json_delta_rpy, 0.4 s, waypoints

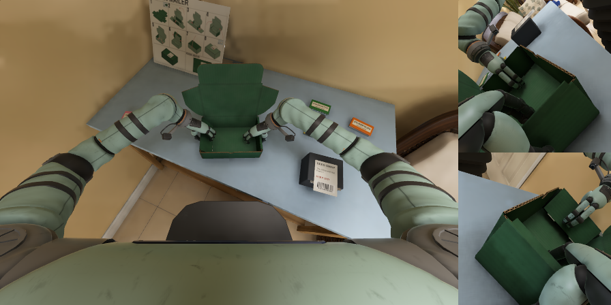R 449 -112 766, 0 -4 -100, -2 100 -4, 46, tips 13 10 104, 18 68 105, 3 70 105. L 444 104 794, 0 -1 -100, -1 100 -1, 34, tips 13 -21 104, 17 -67 105, 3 -68 105. Base. Head 0 57. Camera 127 0 1339, 42 0 -91, 0 -100 0

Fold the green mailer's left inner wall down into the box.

{"right": {"position": {"x": -0.4, "y": -1.4, "z": -6.6}, "rotation": {"roll": -1.0, "pitch": 0.3, "yaw": 0.1}, "grip": 0.61, "thumb": {"thumb_x": 0.2, "thumb_y": 0.0, "thumb_z": 0.0}, "index": {"index_x": 1.0, "index_y": 0.0, "index_z": 0.0}, "middle": {"middle_x": 0.0, "middle_y": 6.3, "middle_z": 1.9}}, "left": {"position": {"x": 0.4, "y": 5.8, "z": -7.2}, "rotation": {"roll": 0.4, "pitch": 0.1, "yaw": 0.0}, "grip": 0.35, "thumb": {"thumb_x": 0.0, "thumb_y": -2.4, "thumb_z": 0.0}, "index": {"index_x": 0.0, "index_y": 5.5, "index_z": 0.0}, "middle": {"middle_x": 0.0, "middle_y": 3.0, "middle_z": 0.0}}}
